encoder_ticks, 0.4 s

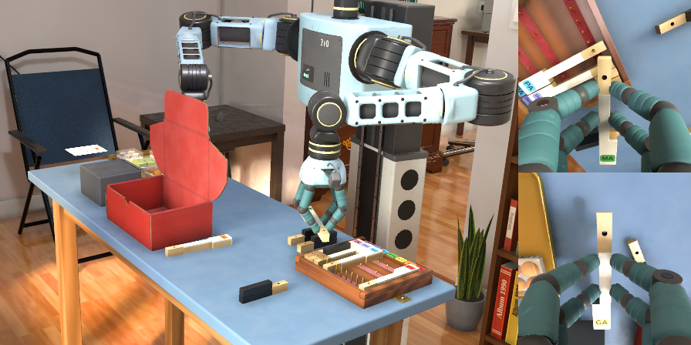R joints 93 41 -107 115 -95 75 151, 403 -119 71, 0 0 -100, -23 97 0, 8, tips 19 -11 131, 19 12 131, -19 12 131, -19 -11 131. L joints 109 102 -116 124 -97 86 7, 337 418 100, 0 0 -100, 96 -27 0, 7, tips 19 11 131, 19 -12 131, -19 -12 130, -19 11 130. Torso joints 681. Base. Camera 975 1488 595, -41 -86 -31, -91 42 3
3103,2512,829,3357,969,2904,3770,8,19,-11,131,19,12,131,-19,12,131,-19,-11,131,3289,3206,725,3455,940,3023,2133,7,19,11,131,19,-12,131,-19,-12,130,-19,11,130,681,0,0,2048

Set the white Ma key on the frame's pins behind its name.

3103,2512,829,3357,968,2904,3770,0,19,0,126,19,-6,122,-19,-6,122,-19,6,122,3270,3318,749,3423,916,3030,1436,0,19,-2,125,19,8,121,-19,5,122,-19,-6,122,681,0,0,2048
